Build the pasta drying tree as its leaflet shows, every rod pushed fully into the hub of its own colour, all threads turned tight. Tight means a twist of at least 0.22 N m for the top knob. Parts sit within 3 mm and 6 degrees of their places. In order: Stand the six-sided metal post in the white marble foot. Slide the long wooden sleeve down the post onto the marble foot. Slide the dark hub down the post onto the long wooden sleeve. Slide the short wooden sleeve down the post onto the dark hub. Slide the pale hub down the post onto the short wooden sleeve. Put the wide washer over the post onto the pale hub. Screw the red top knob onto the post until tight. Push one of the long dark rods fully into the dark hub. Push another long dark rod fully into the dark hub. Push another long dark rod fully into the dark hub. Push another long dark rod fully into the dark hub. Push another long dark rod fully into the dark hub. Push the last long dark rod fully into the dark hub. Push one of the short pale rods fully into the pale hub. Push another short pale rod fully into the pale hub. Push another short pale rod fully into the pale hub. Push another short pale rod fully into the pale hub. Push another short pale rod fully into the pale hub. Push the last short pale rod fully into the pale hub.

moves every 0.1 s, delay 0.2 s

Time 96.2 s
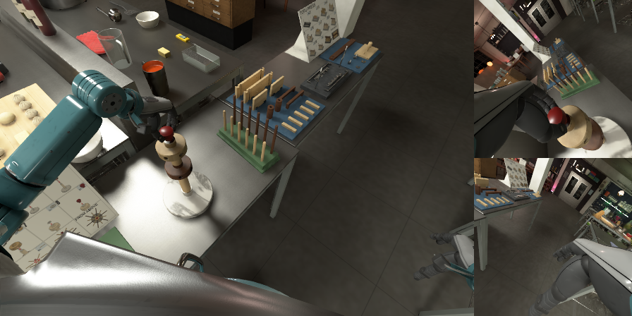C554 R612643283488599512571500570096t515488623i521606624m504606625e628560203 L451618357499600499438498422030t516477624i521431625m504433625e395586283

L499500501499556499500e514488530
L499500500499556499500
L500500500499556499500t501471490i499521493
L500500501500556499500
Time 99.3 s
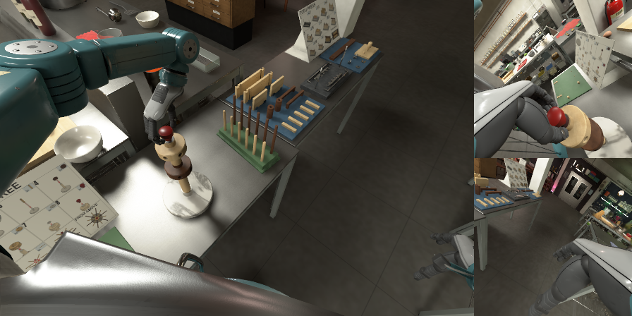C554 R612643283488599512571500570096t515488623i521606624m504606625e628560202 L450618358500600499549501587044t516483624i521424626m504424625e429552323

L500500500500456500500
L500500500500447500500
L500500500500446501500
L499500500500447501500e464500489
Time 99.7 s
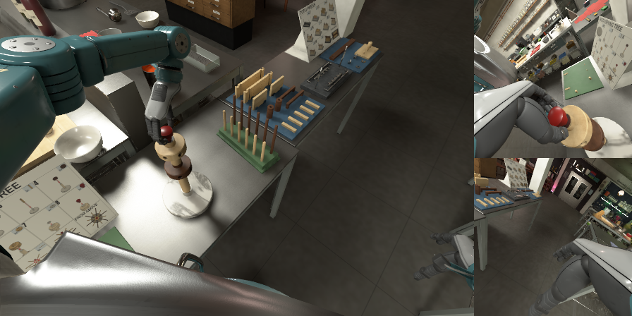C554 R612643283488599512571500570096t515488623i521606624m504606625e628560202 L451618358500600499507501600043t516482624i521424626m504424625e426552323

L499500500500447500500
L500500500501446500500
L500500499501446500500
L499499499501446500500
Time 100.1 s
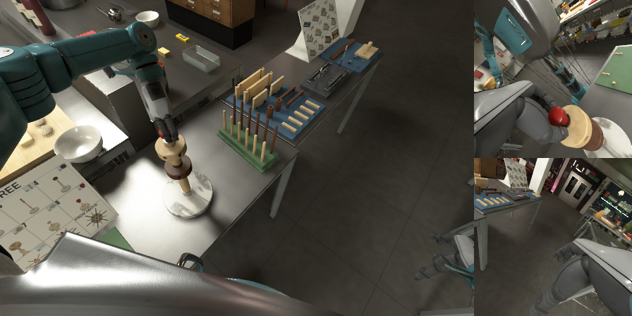C554 R612643283488599512571500570096t515488623i521606624m504606625e628560202 L451618358499600499433500574043t516482624i521424626m504424625e408553316

L499499500501447499500
L500500500501449499500
L500500499501451500500
L501500499501456500500
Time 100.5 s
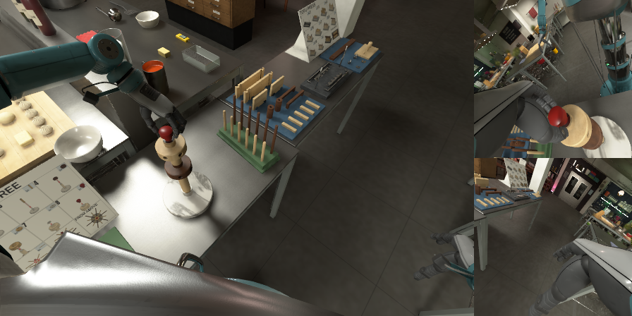C554 R612643283488598512571500570096t515488623i521606624m504606625e629560202 L450618358499600499400499504043t516482624i521424626m504424625e390551303

L501499499501463499500
L501500499501466499500e491491491
L501500499500467500500
L501499499500467500500
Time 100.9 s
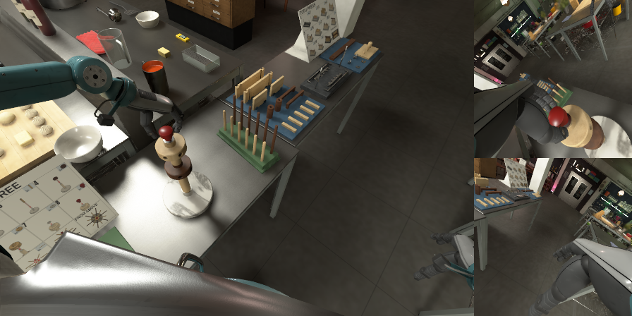C554 R612643283488599512571500570096t515488623i521606624m504606625e628560203 L450618358499600499417498445043t516482624i521424626m504424625e383547297

L501500500500467500500
L501500501501464500500
L500500501501456500500e510506511
L500500501501450500500
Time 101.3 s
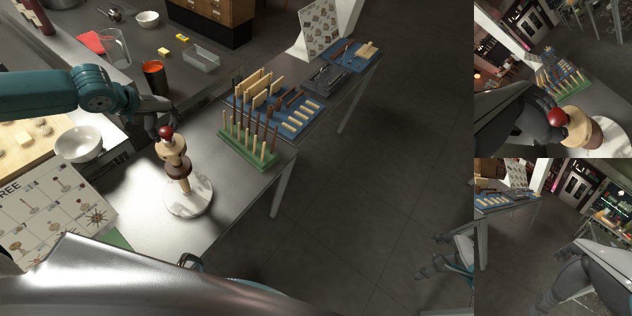C554 R612643283488599512571500570096t515488623i521606624m504606625e628560203 L451618358499600498452498412043t516482624i521424626m504424625e383548296

L501499501501447500500
L500500501500446501500
L500500501500445501500
L500501500500445501500e541516526
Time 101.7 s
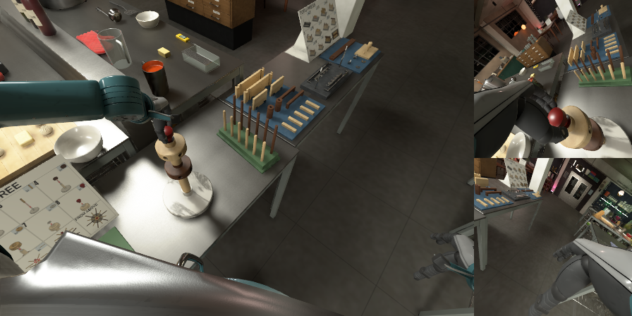C554 R612643283488599512571500570096t515488623i521606624m504606625e628560203 L451618358501600499524499403043t516482624i521424626m504424625e393554305

L500500499500446502500
L501500499499446502500e541506521
L501501499499446501500e539492521
L500500500499446501500e536482520
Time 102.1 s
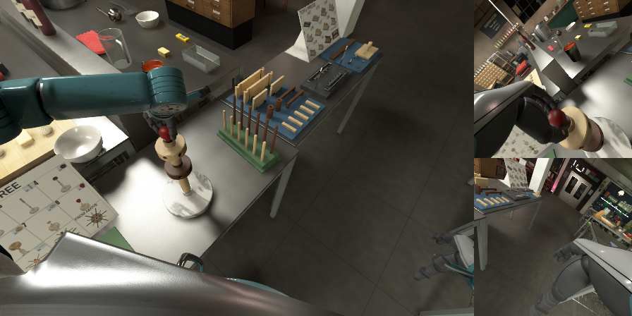C554 R612643283488599512571500570096t515488623i521606624m504606625e628560202 L451618358500600500587500450043t516482624i521424626m504424625e410559315

L500500500499446501500e533479517
L500499500500454501500e526484512
L500498500500475500500
L500499499500493500500
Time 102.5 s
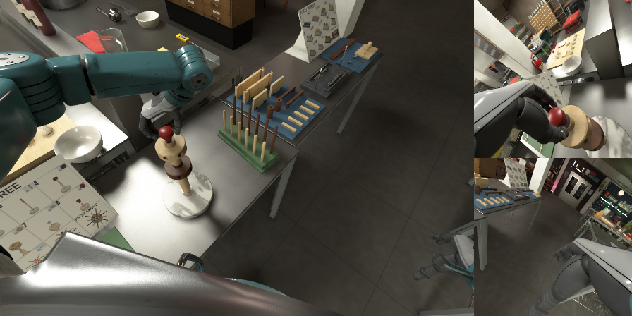C554 R612643283488599512571500570096t515488623i521606624m504606625e628560202 L451618358500600499596501527043t516482624i521424626m504424625e423552322

hold
hold
L501500501500500500500
Lt500498500i501502500m500502500
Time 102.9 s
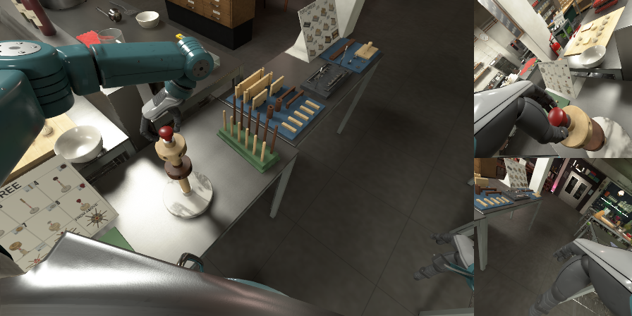C554 R612643283488599512571500570096t515488623i521606624m504606625e629560203 L451618358499600499592501539043t516482624i521424626m504424625e424552322

L500500500t500495500i501506500m500505500
Li500506500m500505500
Lt499495500i500506500m500505500
Lt499499500i500503500m500505500
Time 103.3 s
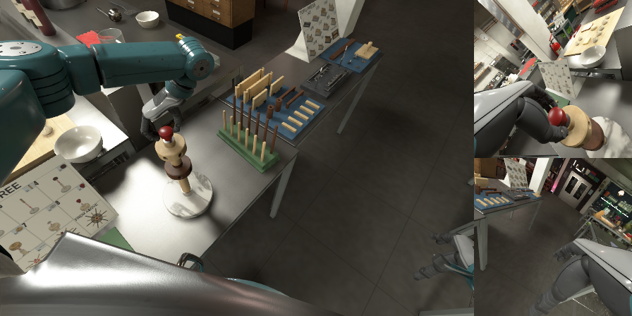C554 R612644283488599512571500570096t515488623i521606624m504606625e628560202 L451618358499600499592501540037t516479624i521427626m504427625e424552322

Lt500501500i500501500m500506500
Lt500495499i500504499m500501499
Lt501483496i499511497m500503498
Lt502473492i499517495m501506497
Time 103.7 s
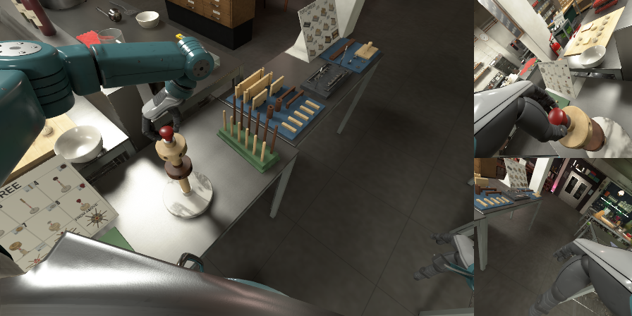C554 R612643283488599512571500570096t515488623i521606624m504606625e628560202 L451618358499600499592501540033t515479624i521430626m504431625e424552322

Lt502473492i499517495m501508497
L500500500500502500500i499518495
L500500500500518500500t502475493e493487500
L500500500500539499500t502474492
L500500500500551499500t502473491i500519494m500509497e477482496
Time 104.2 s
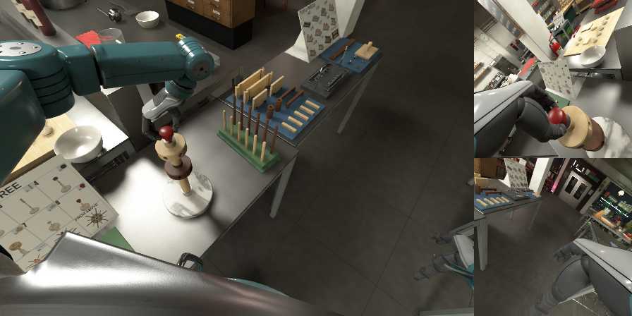C554 R612643283488599512571500570096t515488623i521606624m504606625e628560202 L451618358499600499593501536030t515476624i521431625m504431625e423550322

L500500500500554500500t503471491i500521494m500510497
L499500500499553500500
L500500500499553499500
L500500500499554499500t503470490
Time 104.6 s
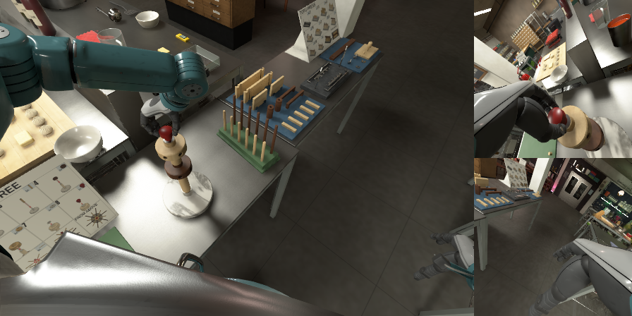C554 R612643283488599512571500570096t515488623i521606624m504606625e628560203 L451618358499600500593501463030t515476624i522431626m504432625e412543319

L500500499500554499500
L499500500500553499500e461492473
L499501500499553499500
L500501500499552499500
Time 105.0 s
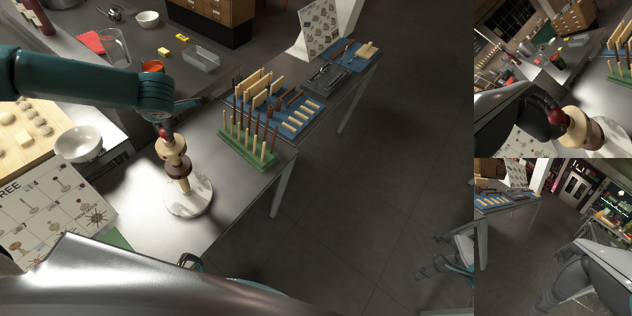C554 R612643283488598512571500570096t515488623i521606624m504606625e629560202 L451618358499600499537500407030t515476624i523432626m504432625e395540310

L499501500499550499500e477492478
L499501501499543499500
L499501501500533499500
L499501501499527499500
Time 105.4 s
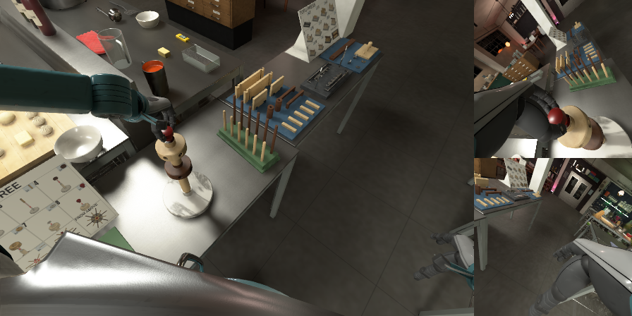C554 R612643283488599512571500570096t515488623i521606624m504606625e629560203 L451618358499600499463499407030t515477624i523432626m504432625e386537301

L499501501499525500500
L499501501500525500500
L499501501500525500500
Re500500501 L499500501500524500500e502511502
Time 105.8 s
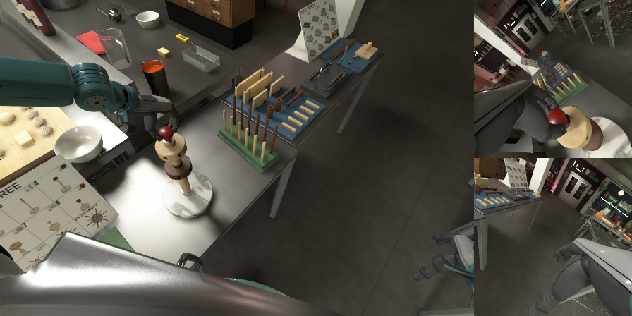C554 R612644283488599512571500570096t515488623i521606624m504606625e628560203 L451618358499600499429499429030t515477624i523432626m504432625e386534301

L500500501500524500500
L500501500499525500500t503473491i498518494m501508497e503518502
L500501501499533500500t503470490i497520493m501509497
L500501500500542500500
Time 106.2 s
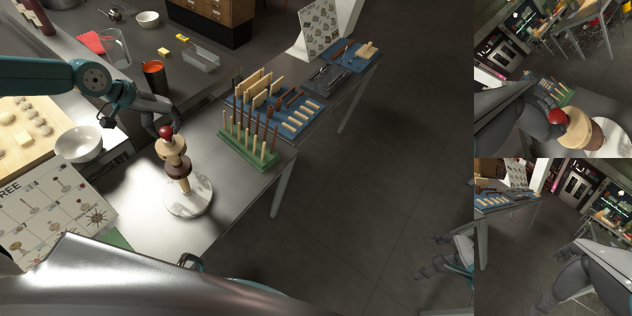C554 R612644283488599512571500570096t515488623i521606624m504606625e629560203 L451618358499600499409499459030t516477624i523432626m504432625e387540302

L501501500500549499500
L500501501500552500500e537509528
L500500501500554500500
L501501500500555500500
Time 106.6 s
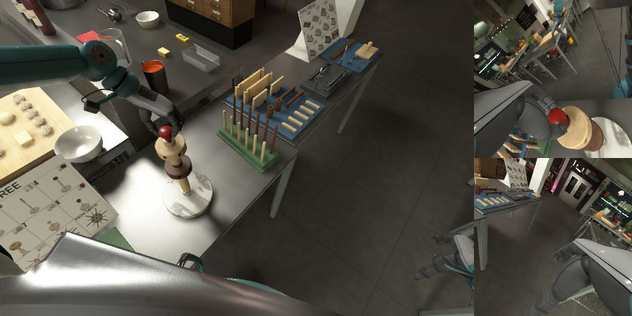C554 R612643283488599512571500570096t515488623i521606624m504606625e629560203 L451618358500600499402500521030t516477624i520431626m504432625e398545311

L501501500500555501500e552505525
L500501500500554501500
L500500501500554501500
L500500500500555501500t501470490i500520493e539497511
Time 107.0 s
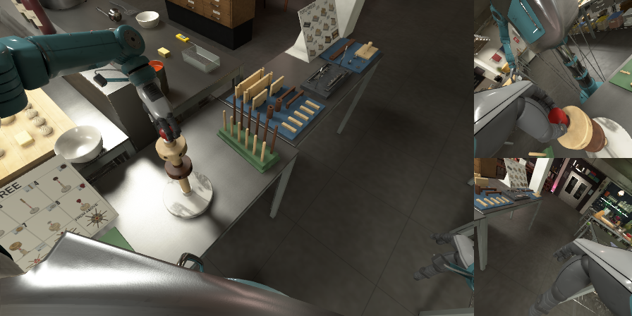C554 R612643283488599512571500570096t515488623i521606624m504606625e628560203 L451618358501600499447501585030t517477624i520431626m504432625e418548321

L499500501500555501500
L499500501501555501500
L500500501501541501500
L499500501500519502500
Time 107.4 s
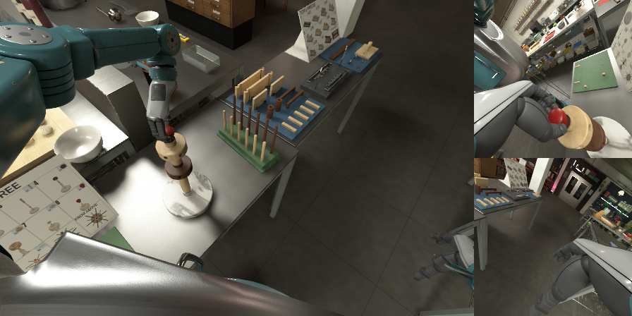C554 R612643283488599512571500570096t515488623i521606624m504606625e628560203 L451618358501600499524501597030t516477624i521431625m504432625e430546324

L499500501500505501500
hold
Lt501472491i499519494m500508497
Lt500486497i500509498m500504499
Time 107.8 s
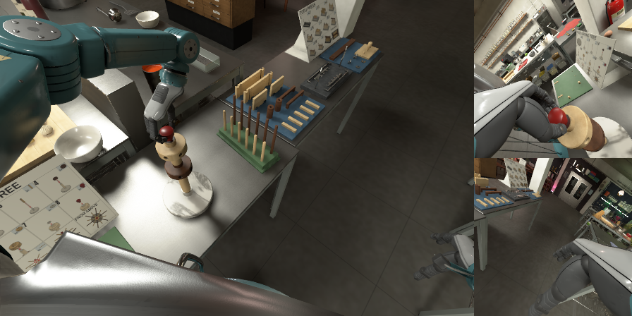C554 R612643283488599512571500570096t515488623i521606624m504606625e629560203 L451618358500600499549501587030t516477624i521431625m504432625e431546324

Lt501500500i500499500m501500500
Lt500501500m500499500
Lt500501500i500499500m500498500
Lt500502500i500499500m500498500
Lt500503500i500497500m500497500
Lt499505500i500494500m500495500
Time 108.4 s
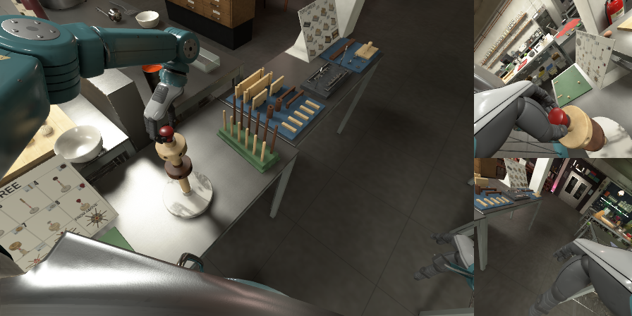C554 R612643283488599512571500570096t515488623i521606624m504606625e629560203 L451618358500600499549501587035t516479624i521429626m504429626e431546324

Lt499503500i500496500
Lt499501500
hold
hold
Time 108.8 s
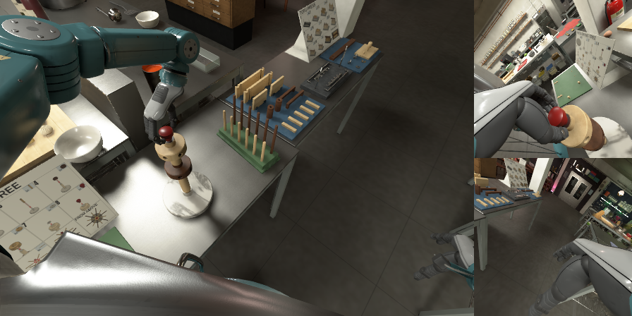C554 R612643283488599512571500570096t515488623i521606624m504606625e629560203 L451618358500600499549501587044t515483624i521424626m504425626e431546324

L500499500501500500500
L499499500501486500500e498498500
L499500500500464500500
L499500500500450500500
L499501500500447500500
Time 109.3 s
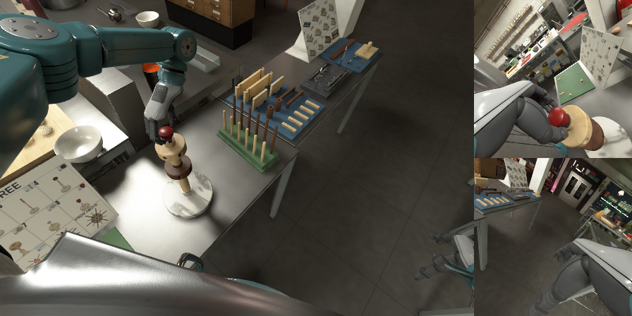C554 R612644283488599512571500570096t515488623i521606624m504606625e628560203 L451618358500600500526500596044t515483624i521424626m504424626e430546324

L500500500500447500500e468501492
L500500500500446500500
L500499499500446500500
L499499499500446500500e449494477
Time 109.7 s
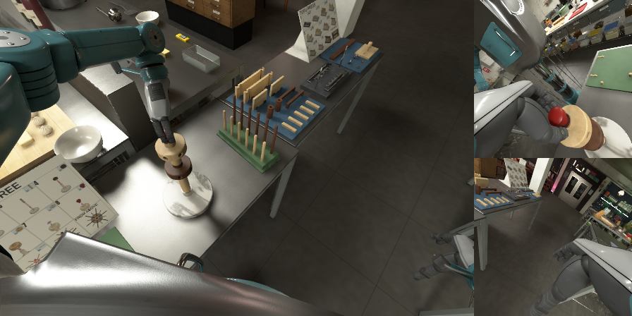C554 R612643283488599512571500570096t515488623i521606624m504606625e628560202 L451618358499600500449500586044t515483624i521424626m504424626e417548321

L499499500500446500500
L500500500501446499500
L501500499501447499500e459489469
L500500499501448500500
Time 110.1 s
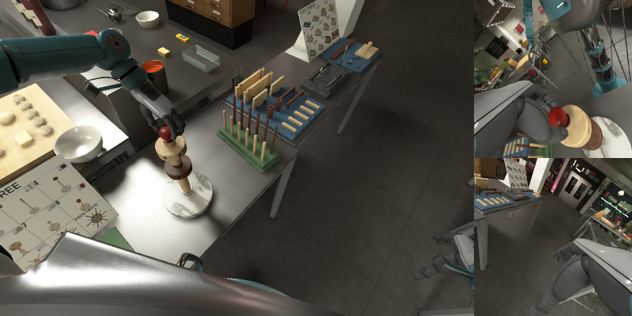C554 R612643283488599512571500570096t515488623i521606624m504606625e629560203 L450618358499600499403499523044t515483624i521424626m504424626e396545310

L500500499501454500500e478482481
L501500499501464499500
L501499499501471499500
L501499499500473500500e494496492
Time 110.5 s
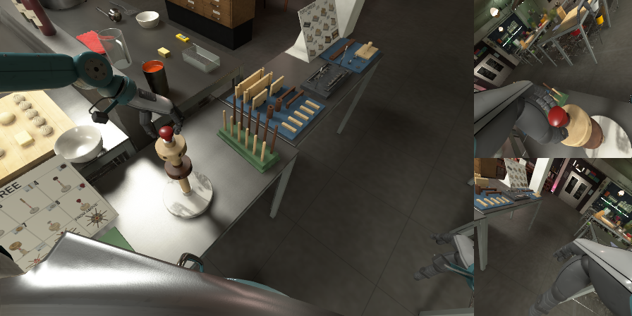C554 R612643283488599512571500570096t515488623i521606624m504606625e629560203 L450618358499600499410499457044t515483624i521424626m504424626e386538301

L501500499500472500500
L500500500500471500500
L500500500500471500500
L501500501501471500500
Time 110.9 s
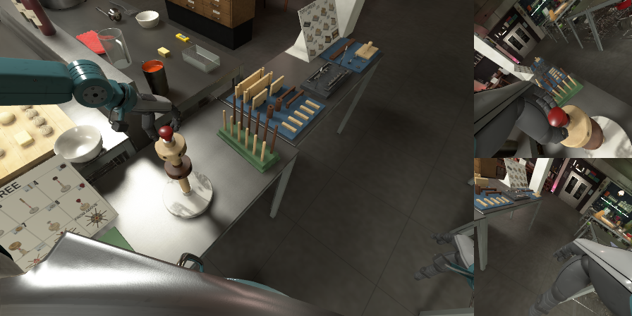C554 R612643283488599512571500570096t515488623i521606624m504606625e629560203 L450618357499600499435498424044t515483624i521424626m504424626e384538299

L501500501501465500500
L500499501501456500500
L500499501501450500500
L501500501501448500500e529507527
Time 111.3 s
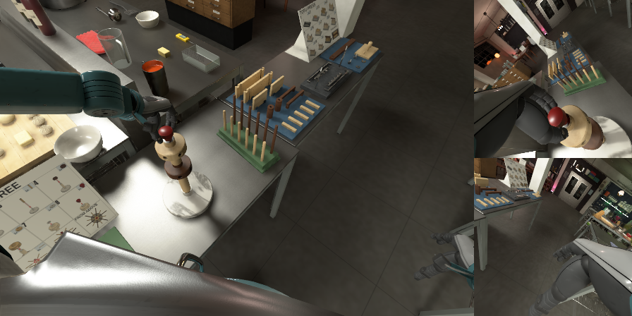C554 R612643283488599512571500570096t515488623i521606624m504606625e629560203 L450618358499600499482499402044t515483624i521424626m504424626e386541301

L501500501500446501500
L500500500500445501500
L500501499500446501500e540510525
L500501499499446501500
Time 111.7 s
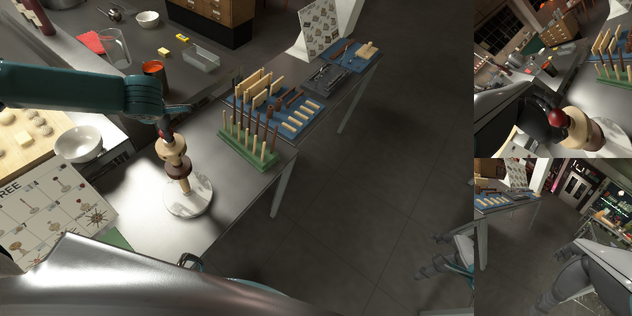C554 R612643283488599512571500570096t515488623i521606624m504606625e628560203 L450618358500600500557500418044t515483624i521424626m504424626e400546312

L500500500499446501500
L501500499499446501500e535511513
L501501499499446501500e534502512
L500501499500446501500e532491512
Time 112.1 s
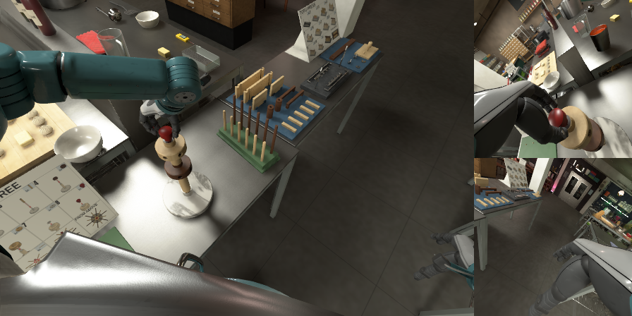C554 R612643283488599512571500570096t515488623i521606624m504606625e628560203 L450618358500600500599500484044t515483624i521424626m504424626e415550320

L500499500500460501500e522488508
L500498501500482500500
hold
hold
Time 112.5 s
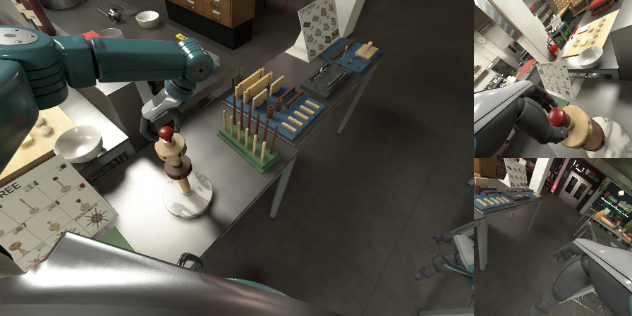C554 R612643283488599512571500570096t515488623i521606624m504606625e628560202 L450618358500600499592501540044t515483624i521424626m504424626e425547323

Lt500498500i500502500m500501500
Lt500494500i500506500m500506500
hold
Lt500495500i500506500m500506500
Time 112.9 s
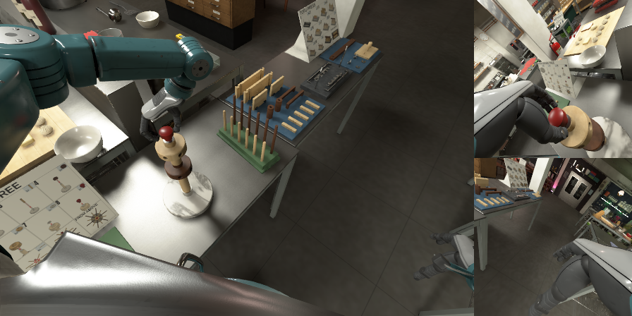C554 R612643283488599512571500570096t515488623i521606624m504606625e628560203 L450618358500600499592501539039t515481625i521426626m504426626e425547323

Lt500501500i500501500m500506500
Lt500499499i500502499m500501499
Lt501486497i499509498m500503498
Lt502475494i499515496m500505498
Lt502477494m501506498
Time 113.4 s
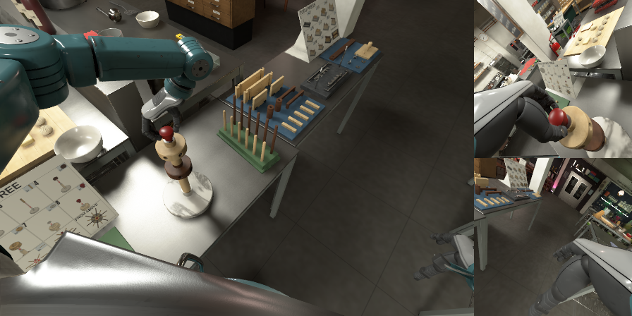C554 R612643283488599512571500570096t515488623i521606624m504606625e628560203 L450618358500600499592501539033t515478624i521430625m504431625e425547323

L500500500500514500500m501507498
L500500500500535500500i499515496
L500500500500549499500t501480495e478488495
L500500500500553499500t501478494i499516496
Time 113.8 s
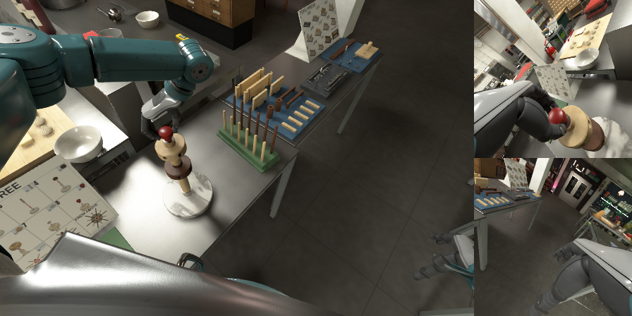C554 R612643283488599512571500570096t515488623i521606624m504606625e628560202 L450618358499600499599501516031t516476624i521430625m504431625e422546322

L500500500500554500500t502475492i499518495m500509497e470486490
L500500500500554500500t502472491i499519494
L500500500500553499500t502471490i499520493m500510496e462487482
L500500500499553499500m501510497
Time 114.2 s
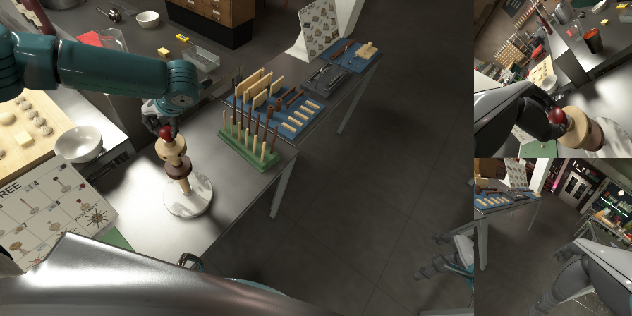C554 R612644283488599512571500570096t515488623i521606624m504606625e628560203 L451618358499600500580500440030t516476624i521431625m503432625e409541318

L500500500499554500500
L499500500500554499500e463494472
L499500500500552499500e464498469
L499501500499550499500
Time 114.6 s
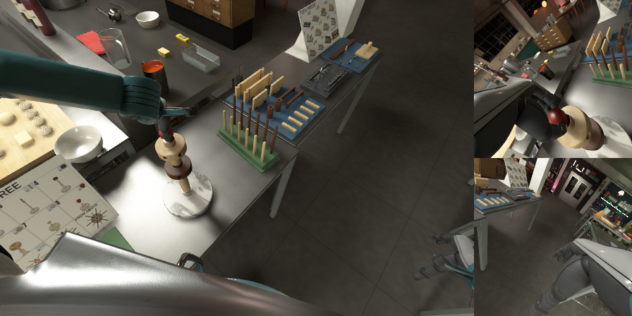C554 R612643283488598512571500570096t515488623i521606624m504606625e629560203 L451618358499600499512499401030t516476624i521431625m504432625e393537308

L499501500499544499500
L499500501500534499500
L499501501500527499500
L499501501499524500500t501473492i500518495m501509497
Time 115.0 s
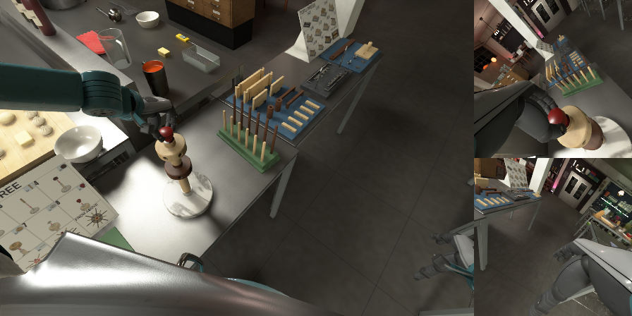C554 R612643283488599512571500570096t515488623i521606624m504606625e629560203 L451618357499600500450499414030t516476624i521431625m504432625e385536300

L499501501499523500500t500478494i500515496m501507498
L499501501500523500500t501475492i499517495m501508497e503498503
L499500501500524500500t500478494i499515496m500507498e500509501
L500500501500524500500t501475492i499517495m500508497
